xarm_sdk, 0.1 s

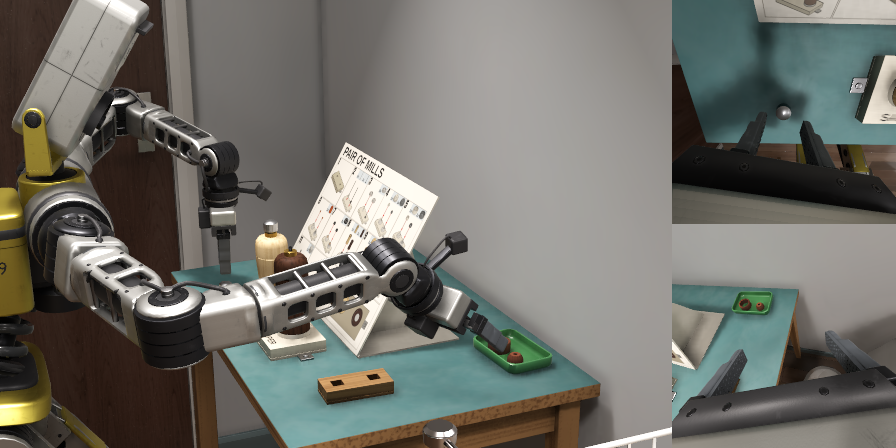R 557 -435 152, 69 29 -66, 39 -92 0, 110. L 363 222 60, 0 0 -100, -20 -98 0, 47. Base. Camera -79 -1690 773, 32 90 -31, 94 -34 -2
right.set_servo_cartesian([556.6, -434.7, 151.9, -179.9, -48.5, 22.9])
right.set_gripper_position(850)
left.set_servo_cartesian([362.7, 222.3, 59.9, -180.0, 0.2, -11.3])
left.set_gripper_position(367)
base.move(0.0, 0.0, 0.0)

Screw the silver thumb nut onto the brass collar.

right.set_servo_cartesian([556.6, -434.7, 151.9, -179.9, -48.5, 23.0])
left.set_servo_cartesian([362.7, 222.3, 48.9, -180.0, 0.2, -11.4])
